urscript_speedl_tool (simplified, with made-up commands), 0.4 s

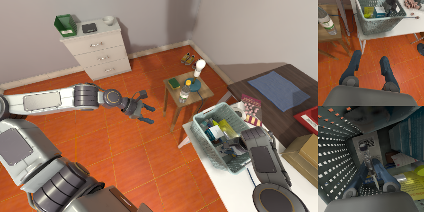R 362 617 83, -23 97 -9, -36 0 93, 4. L -35 428 199, 76 64 -5, -7 0 -100, 44. Base. Camera 689, 0 87 50, 100 0 0

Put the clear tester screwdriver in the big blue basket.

right: speedl(in_tool([-0.001, 0.000, 0.002, 0.00, 0.00, 0.00]), a=5)
right: rq_move(186)
left: speedl(in_tool([0.000, 0.000, 0.000, 0.00, 0.00, 0.00]), a=5)
left: rq_move(98)
set_base([0.000, 0.000, 0.000])
